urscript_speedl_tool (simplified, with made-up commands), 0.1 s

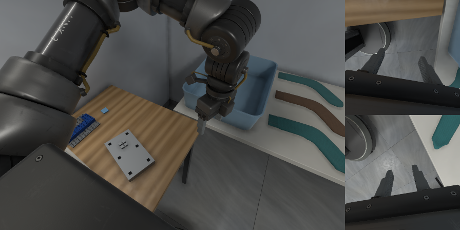R 560 409 174, -1 100 0, 78 1 63, 42. L 117 407 323, 0 100 0, 76 1 65, 75. Base. Head 30 49. Camera 650, 0 75 66, 100 0 0

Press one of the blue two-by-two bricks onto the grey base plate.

right: speedl(in_tool([0.000, 0.000, 0.000, 0.00, 0.00, 0.00]), a=5)
right: rq_move(159)
left: speedl(in_tool([0.000, 0.000, 0.000, 0.00, 0.00, 0.00]), a=5)
left: rq_move(82)
set_base([-0.318, 0.000, 0.00])
set_head([0.00, 0.00])
